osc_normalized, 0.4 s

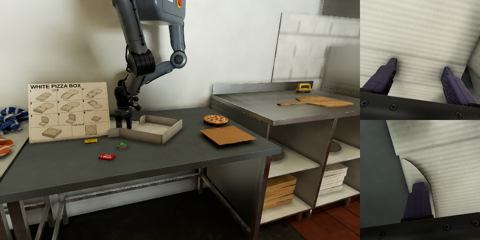R 279 -105 28, 0 0 -100, 0 100 0, 0. L 183 53 15, 0 0 -100, -2 100 0, 80. Base. Camera -546 1014 461, 36 -88 -31, -92 -38 2

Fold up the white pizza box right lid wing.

[-0.002, 0.013, -0.053, 0.000, 0.000, 0.000, 0.97, 0.000, 0.000, 0.000, 0.000, 0.000, 0.000, -0.70, 0.000, 0.000, 0.000]
